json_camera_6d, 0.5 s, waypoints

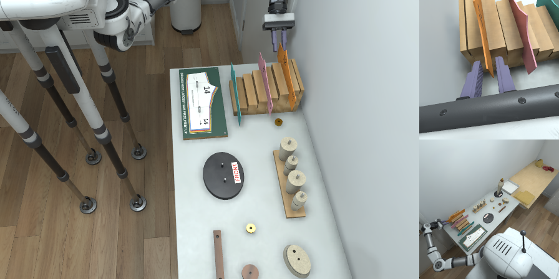R 261 -340 1236, 7 99 8, -100 7 -6, 22. Base. Camera 1010, 1 -52 -85
{"arm": {"position": [0.261, -0.340, 1.236], "rotation": [0.062, 0.075, -0.995, -0.996, 0.073, -0.056], "gripper": 0.022}, "base": [0.000, 0.000, 0.000]}

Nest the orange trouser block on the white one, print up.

{"arm": {"position": [0.261, -0.340, 1.237], "rotation": [0.063, 0.074, -0.995, -0.995, 0.076, -0.058], "gripper": 0.000}, "base": [-0.001, -0.001, 0.000]}
